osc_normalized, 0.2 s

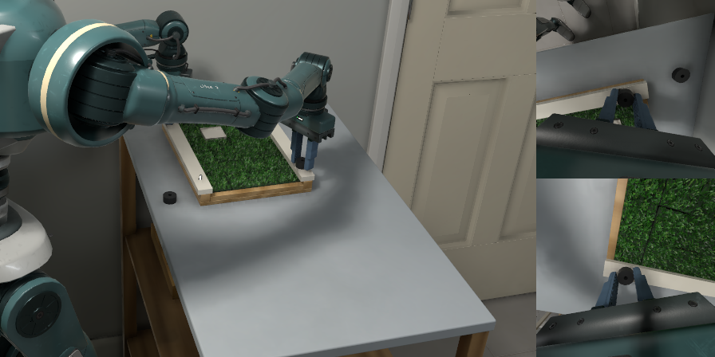R 616 -207 56, -1 1 -100, 11 99 1, 27. L 560 123 55, 0 0 -100, 84 54 0, 27. Base. Camera -719 -1105 1001, 68 50 -53, 63 -78 7

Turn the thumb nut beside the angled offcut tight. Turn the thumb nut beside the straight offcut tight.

[0.000, 0.000, 0.000, -0.001, -0.001, -0.315, 0.59, 0.002, 0.000, -0.002, -0.002, 0.005, -0.320, 0.59, 0.000, 0.000, 0.000]
